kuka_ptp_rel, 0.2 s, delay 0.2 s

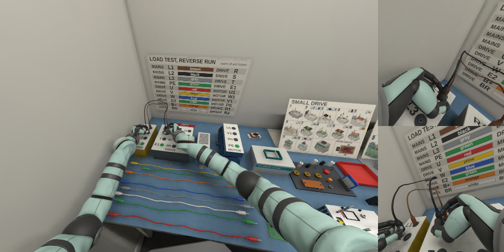R joints 52 11 -41 65 -1 -35 131, 666 56 120, 43 79 -43, 89 -45 7, 2, tips 16 28 91, 16 48 91, 6 38 53. L joints 36 11 -5 73 18 -34 92, 696 157 111, 61 -70 -37, -74 -67 3, 3, tips 13 -27 90, 16 -46 93, 6 -38 52. Torso joints 267. Base. Head -7 36. Camera 134 -10 602, 74 -10 -66, -12 -99 1

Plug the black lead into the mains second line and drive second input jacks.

R: PTP_REL {A1 -0.57, A2 -0.91, A3 0.78, A4 -1.03, A5 -2.68, A6 0.90, A7 0.61}
R: GRIP(0.0)
L: PTP_REL {A1 -0.10, A2 -0.15, A3 -0.07, A4 -0.72, A5 -0.17, A6 0.73, A7 -0.25}
L: GRIP(0.0)
